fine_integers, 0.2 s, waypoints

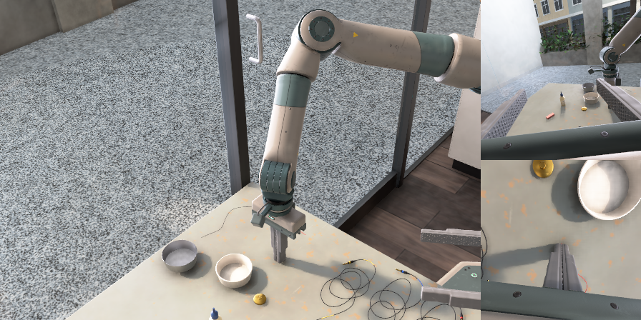R 620 -395 722, 0 0 -100, 14 -99 0, 0. L 602 -17 1002, 60 -80 -7, -80 -60 -3, 128. Camera 1219 302 1742, -46 -64 -61, -78 62 -7
61963,-39528,72200,-31322,-2272,5,0,60238,-1697,100183,17276,-8967,16302,12800

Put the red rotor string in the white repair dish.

61745,-39580,73215,-31373,-2243,9,213,60227,-1774,100175,17264,-8972,16313,12800
